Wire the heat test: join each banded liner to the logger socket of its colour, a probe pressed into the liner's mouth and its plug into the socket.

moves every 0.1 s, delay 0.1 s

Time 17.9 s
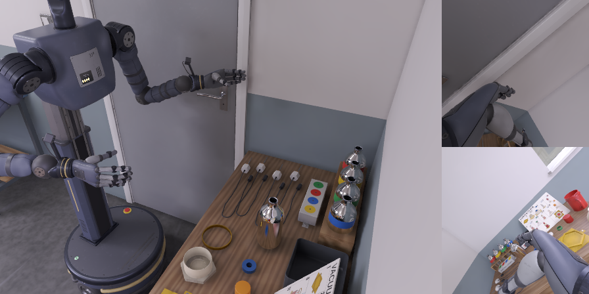C534 R421654459583509556556498417096t515488623i521606624m504606625r487607622l472604602e289648461 L516636575582495442443509418096t515512623i521394624m504394625r487393622l472396602e408679627

hold
R500502500 L500503500
R500508500e500508500 L500508500e500508500
R500514500e500515500 L500513500e501515501
R500514500e500515500 L500513500e502515501
R500507500e500508500 L500507500e501508500
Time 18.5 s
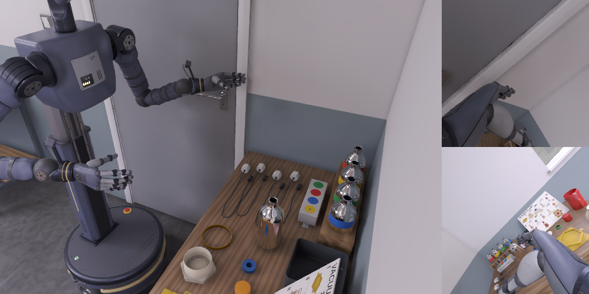C534 R421659459583509556556498417096t515488623i521606624m504606625r487607622l472604602e289653461 L516641575582495443443509418096t515512623i521394624m504394625r487393622l472396602e408684627

hold
hold
L497492493500501497500
R500500500 L494483484500502494500
L490473474500502492500
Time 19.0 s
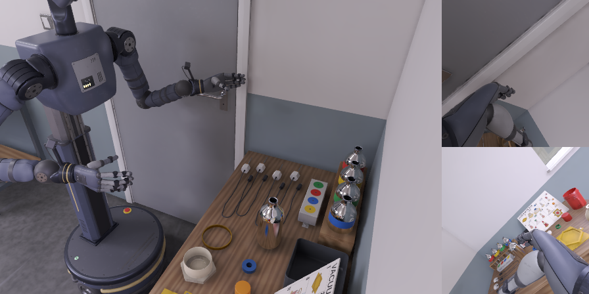C534 R421659459583509556556498417096t515488623i521606624m504606625r487607622l472604602e289653461 L514636571580491441442512419096t515512623i521394624m504394625r487393622l472396602e408685624

L488467469501503490500e512503480
L485462467501504489500e514502480
L483461467500504488500e514501477
L481460468499503487500e512500475
L479460469499503487500e518497482
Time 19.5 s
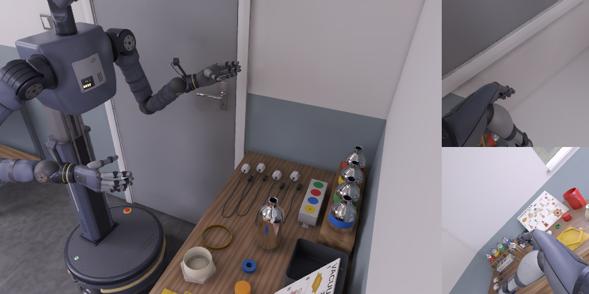C534 R421659459583509556556498417096t515488623i521606624m504606625r487607622l472604602e289653461 L505617555574476437442524422096t515512623i521394624m504394625r487393622l472396602e415686612

L476461471499503487500e523495489
L474462474499503487500e519496486
L472461477499503487500e520494487
L470461478499502486500e524491490
L468463481498502485500e520492488
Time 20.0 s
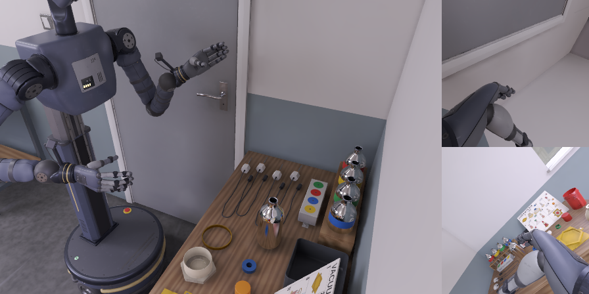C534 R421659459583509556556498417096t515488623i521606624m504606625r487607622l472604602e289653461 L490595541563457435446536424096t515512623i521394624m504394625r487393622l472396602e427683604

L467465482497503485500e515494484
L465466484497503486500e522489488
L465467486498502487500e523488489
L469471489498502489500e520489488
L473477492498501491500e521487491
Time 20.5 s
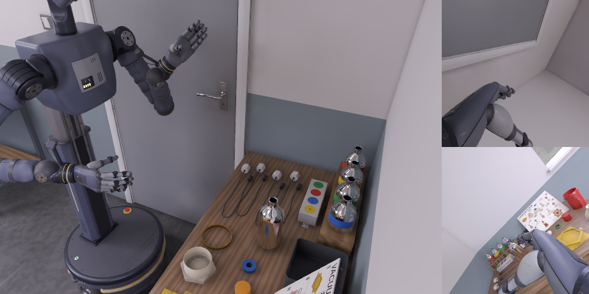C534 R421659459583509556556498417096t515488623i521606624m504606625r487607622l472604602e289653461 L471577533548441435453545424096t515512623i521394624m504394625r487393622l472396602e437677596

L479483495498501493500e516489494
L486489497499501495500e508494494
L492494498e503498496
Le501499499
hold
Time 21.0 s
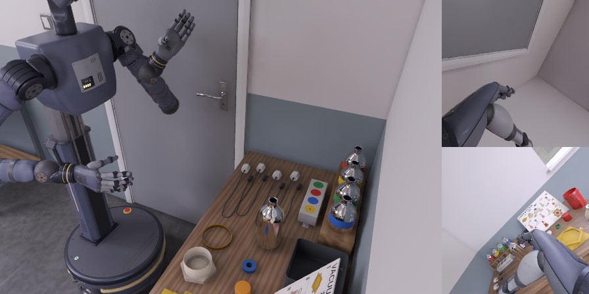C534 R421659459583509556556498417096t515488623i521606624m504606625r487607622l472604602e289653461 L464571531543436436456547424096t515512623i521394624m504394625r487393622l472396602e441674593

hold
hold
B506500497
B516500492
B527500485
B537499480
